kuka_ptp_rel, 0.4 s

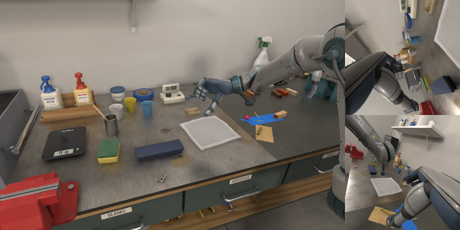R joints 144 26 47 92 25 -45 -33, 514 82 200, -16 48 -86, 49 79 36, 93, tips 15 -10 122, 21 103 119, 4 105 123, -13 105 119, -28 101 98. L joints 164 9 -1 108 -68 -81 76, 502 446 158, -35 80 -49, -89 -45 -10, 65, tips 15 10 122, 16 -103 119, 6 -36 87, -9 -32 79, -18 -33 70. Torso joints 679. Camera -140 602 496, 86 -10 -50, -11 -99 0

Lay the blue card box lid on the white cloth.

R: PTP_REL {A1 -0.05, A2 -0.02, A3 0.00, A4 -0.01, A5 0.00, A6 0.02, A7 -0.03}
L: PTP_REL {A1 -3.05, A2 17.74, A3 10.02, A4 1.27, A5 -7.95, A6 -5.15, A7 -7.61}
